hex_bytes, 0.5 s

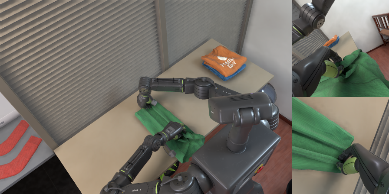R -113 1266 907, 45 81 37, -78 56 -28, 0, tips 16 44 122, 20 58 126, 5 54 124, -12 51 122, -27 53 110. L 43 1239 687, 34 90 29, -64 44 -63, 0, tips 16 -44 121, 20 -59 125, 4 -59 124, -12 -55 122, -28 -57 109. Base. Camera 1290, -9 79 60, 99 12 0

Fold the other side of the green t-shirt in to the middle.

80D8267C581D7EE806FFA7E570687C8118A58407F585681D8008418007F483B8007DB8777E583E7F7808FFF7DE8D486D80978C8327FD7CC8218007D28007FF7D3800800800800
